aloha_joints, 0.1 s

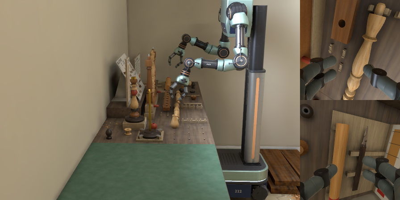R joints -3 11 119 10 -90 -6, 482 -269 209, 43 2 -90, 88 20 42, 38, tips 0 -28 145, 12 27 146, -12 27 146. L joints -7 20 102 9 -74 17, 461 367 103, 35 15 -92, -91 -18 -37, 41, tips 0 29 145, 12 -29 146, -12 -28 147. Torso joints 822. Base. Camera 474 2559 681, 7 -96 -26, -100 -7 -1
[-0.130, 0.341, 1.787, 0.159, -1.295, 0.304, 0.32, 0.000, 0.029, 0.145, 0.012, -0.029, 0.146, -0.012, -0.028, 0.147, -0.055, 0.185, 2.076, 0.178, -1.568, -0.109, 0.30, 0.000, -0.028, 0.145, 0.012, 0.027, 0.146, -0.012, 0.027, 0.146, 0.822, 0.000, 0.000, 0.000]

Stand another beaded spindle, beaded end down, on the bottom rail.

[-0.119, 0.291, 1.735, 0.036, -1.317, 0.193, 0.32, 0.000, 0.028, 0.145, 0.012, -0.029, 0.146, -0.012, -0.028, 0.147, -0.055, 0.185, 2.076, 0.178, -1.568, -0.109, 0.31, 0.000, -0.028, 0.145, 0.012, 0.027, 0.146, -0.012, 0.027, 0.146, 0.822, 0.000, 0.000, 0.000]
